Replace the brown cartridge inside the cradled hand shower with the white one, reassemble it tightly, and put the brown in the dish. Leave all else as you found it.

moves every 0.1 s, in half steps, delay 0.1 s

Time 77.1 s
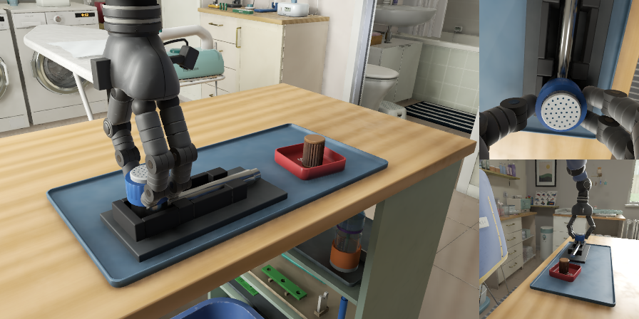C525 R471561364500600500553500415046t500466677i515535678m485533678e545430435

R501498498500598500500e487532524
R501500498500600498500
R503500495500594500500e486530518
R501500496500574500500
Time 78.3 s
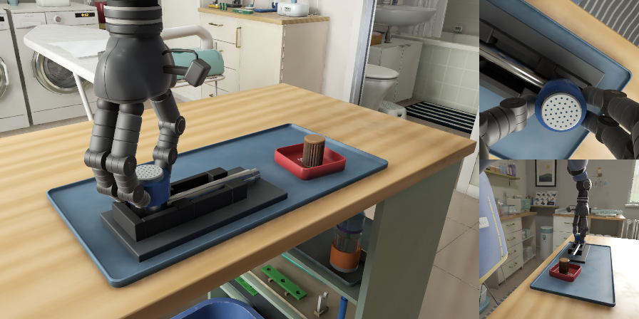C525 R472561364500600500458500409046t500465677i515534678m485533678e542438441

R501500496500566500500t500532488i500477494m500477493
R501500496500528500500m500477493
Rt500532488m500476493
hold
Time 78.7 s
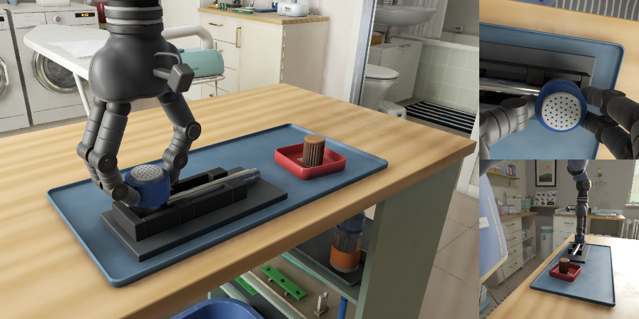C525 R472561364500600500427500431044t500466676i515533678m485532678e541441443

R499500496500502500500
R501500496500530500500
R500500494500562500500e492520508
R500500494500556500500
R501500496500528500500
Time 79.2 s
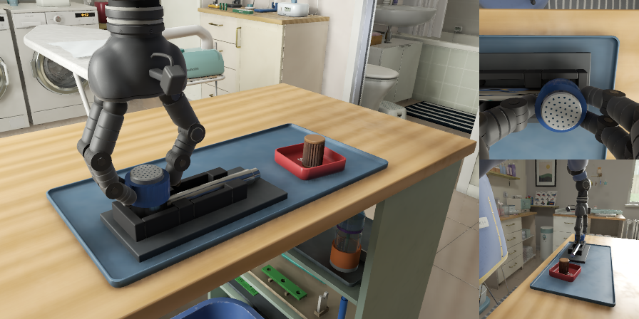C525 R472561364500600500415500448044t500466676i515533678m485532678e540443444

hold
hold
R499500494500512498500
R499502494500518498500
